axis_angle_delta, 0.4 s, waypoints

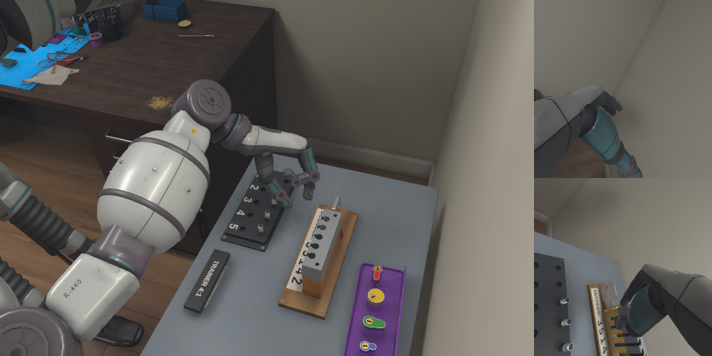R 723 67 962, 36 -31 -88, 78 61 11, 9, tips 21 37 153, 23 79 155, 9 54 92. L 613 532 1296, 78 -26 -57, -23 -96 14, 119, tips 21 13 152, 30 -130 154, 6 -130 154. Camera 884 -542 1642, -24 67 -71, 96 28 -6

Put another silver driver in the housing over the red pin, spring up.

right position: -5.9 5.0 -3.9; rotation: -0.54 -0.84 -0.04 1.1; gripper: 0.8; thumb: 0.0 0.0 0.0; index: 0.0 0.1 0.0; middle: 0.0 0.0 0.0
left position: 0.0 0.0 0.1; rotation: -0.49 -0.35 -0.80 0.1
